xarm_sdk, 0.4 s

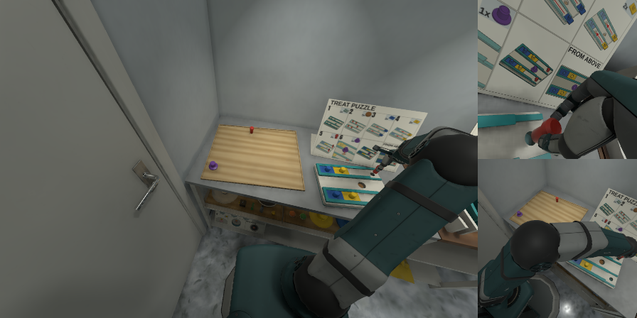R 556 -411 86, 0 0 -100, 75 -66 0, 10, tips 15 29 125, 15 65 126, 7 45 65. Base. Camera 16 183 678, 64 9 -76, 14 -99 0
arm.set_servo_cartesian([555.8, -411.3, 86.0, -179.9, 0.0, 49.0])
arm.set_gripper_position(93)
arm.move_thumb(15.0, 29.4, 124.6)
arm.move_index(15.4, 65.2, 125.7)
arm.move_middle(6.8, 44.6, 64.7)
base.move(0.0, 0.0, 0.0)

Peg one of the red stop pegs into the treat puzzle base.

arm.set_servo_cartesian([556.0, -410.9, 75.5, -181.0, 0.3, 49.5])
arm.set_gripper_position(0)
arm.move_thumb(16.0, 38.3, 123.0)
arm.move_index(16.3, 57.3, 123.8)
arm.move_middle(6.8, 44.6, 64.6)
base.move(0.1, 0.0, 0.0)
